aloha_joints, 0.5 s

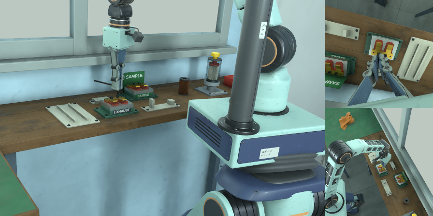R joints -33 28 -2 107 0 44 -9, 429 248 90, 1 0 -100, -66 76 -1, 4. Torso joints 316. Camera -705 610 454, 85 -40 -35, -39 -92 8
[-0.584, 0.484, -0.028, 1.876, 0.007, 0.775, -0.161, 0.03, 0.316]

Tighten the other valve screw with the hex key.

[-0.814, 0.501, -0.327, 1.886, 0.216, 0.782, 0.827, 0.00, 0.316]
